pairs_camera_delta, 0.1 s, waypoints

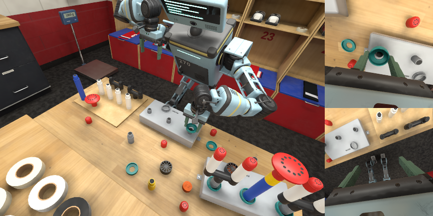R -65 -297 826, -7 71 70, -78 -48 41, 110. L 151 96 775, -7 72 69, -85 -40 34, 55. Base. Camera 705, 7 -72 -70

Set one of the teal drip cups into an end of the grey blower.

R: position x=+0 y=+0 z=+0 | L: position x=-4 y=+22 z=+23 rotation rx=+0.5 ry=+0.0 rz=-0.1 grip=-7
